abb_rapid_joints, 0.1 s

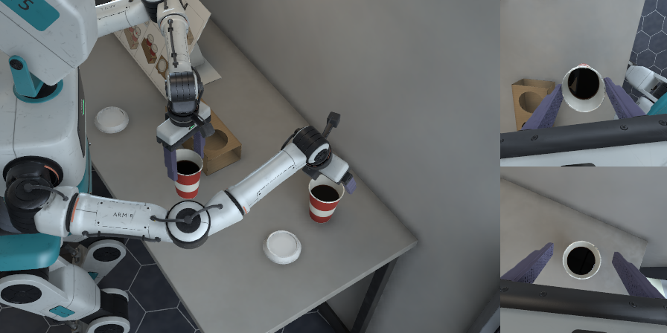R joints 86 18 -67 49 -101 74 -12, 714 -109 167, 38 32 -87, 65 -76 0, 115. L joints 106 7 -89 97 105 -90 40, 369 -44 176, 1 -1 -100, -76 -65 0, 79. Torso joints 317. Base. Camera 298 -1041 1428, 14 61 -78, 99 -16 5
T_ROB_R: MoveAbsJ [85.9,17.7,-67.2,49.5,-101.3,74.4,-11.6], vmax, fine, tool0;
T_ROB_R: g_MoveTo 115.5;
T_ROB_L: MoveAbsJ [105.8,6.9,-89.4,96.8,105.5,-90.1,40.4], vmax, fine, tool0;
T_ROB_L: g_MoveTo 78.9;
Set_torso [317.2];
Set_base [0.0,0.0,0.0];

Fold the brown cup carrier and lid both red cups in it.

T_ROB_R: MoveAbsJ [85.8,17.7,-67.2,49.5,-101.3,74.4,-11.6], vmax, fine, tool0;
T_ROB_L: MoveAbsJ [107.2,15.0,-87.2,101.0,107.5,-93.6,37.3], vmax, fine, tool0;
T_ROB_L: g_MoveTo 76.6;
Set_base [-0.1,0.0,0.0];
